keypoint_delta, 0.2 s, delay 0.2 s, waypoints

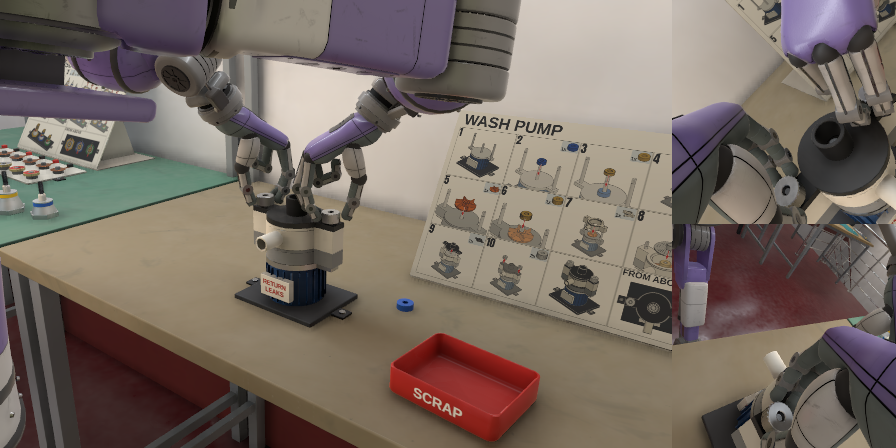R -1 259 787, 0 100 0, -100 0 1, 27, tips 16 24 124, 24 66 126, 6 67 125, -10 42 57. L -102 261 860, -1 100 0, -82 -1 -58, 27, tips 15 -25 125, 25 -66 126, 6 -67 125, -10 -42 57. Base. Camera 416, 1 33 94, 100 -3 0

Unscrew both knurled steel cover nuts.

R500500499492500468508500534t500499500i499504500m500502500r500498508 L500498501488500530515500468t500502500i499496500m500498500r500502509 B499500500
